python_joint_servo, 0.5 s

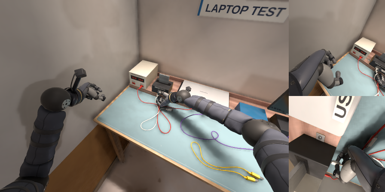R joints 62 29 -79 70 -104 30 -9, 716 -62 867, 70 71 -7, -6 -5 -100, 0, tips 15 36 106, 19 56 109, 7 45 63, -10 43 56, -22 41 51. L joints 21 29 -5 130 27 -90 75, 536 213 1027, 38 -58 -72, -82 -57 1, 16, tips 17 -26 106, 17 -69 108, 6 -44 74, -10 -40 66, -21 -39 60. Torso joints 690. Base. Camera 131 3 1406, 72 2 -69, 3 -100 0
right.servo_j([1.082, 0.511, -1.385, 1.224, -1.817, 0.526, -0.164])
right.gripper.move(0.000)
right.move_thumb(0.015, 0.036, 0.106)
right.move_index(0.019, 0.056, 0.109)
right.move_middle(0.007, 0.045, 0.063)
right.move_ring(-0.010, 0.043, 0.056)
right.move_little(-0.022, 0.041, 0.051)
left.servo_j([0.364, 0.498, -0.079, 2.277, 0.476, -1.566, 1.309])
left.gripper.move(0.016)
left.move_thumb(0.017, -0.026, 0.106)
left.move_index(0.017, -0.069, 0.108)
left.move_middle(0.006, -0.044, 0.074)
left.move_ring(-0.010, -0.040, 0.066)
left.move_little(-0.021, -0.039, 0.060)
torso.move(0.690)
base.move(0.000, 0.000, 0.000)

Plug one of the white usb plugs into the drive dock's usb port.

right.servo_j([1.089, 0.496, -1.368, 1.167, -1.752, 0.532, -0.247])
right.move_thumb(0.021, 0.058, 0.092)
right.move_index(0.024, 0.034, 0.092)
right.move_middle(0.007, 0.045, 0.062)
right.move_ring(-0.011, 0.042, 0.056)
right.move_little(-0.021, 0.041, 0.052)
left.servo_j([0.366, 0.496, -0.082, 2.274, 0.474, -1.565, 1.309])
left.move_thumb(0.017, -0.025, 0.106)
left.move_index(0.017, -0.069, 0.107)
left.move_middle(0.006, -0.044, 0.073)
